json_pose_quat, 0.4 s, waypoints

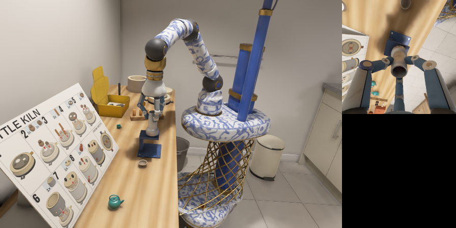R 493 272 1007, 0 1 -100, -83 56 1, 27, tips 0 -21 146, 19 11 146, -18 12 146. Base. Camera 758 1017 1368, -38 -83 -40, -92 38 8
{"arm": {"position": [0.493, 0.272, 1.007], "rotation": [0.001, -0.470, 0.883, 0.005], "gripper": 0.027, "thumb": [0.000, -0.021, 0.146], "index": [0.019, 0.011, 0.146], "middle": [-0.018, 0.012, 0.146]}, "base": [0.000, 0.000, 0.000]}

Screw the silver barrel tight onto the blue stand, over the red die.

{"arm": {"position": [0.494, 0.271, 1.008], "rotation": [0.001, -0.050, 0.999, 0.006], "gripper": 0.014, "thumb": [0.000, 0.004, 0.132], "index": [-0.013, -0.007, 0.123], "middle": [0.011, -0.007, 0.125]}, "base": [0.000, -0.001, 0.000]}
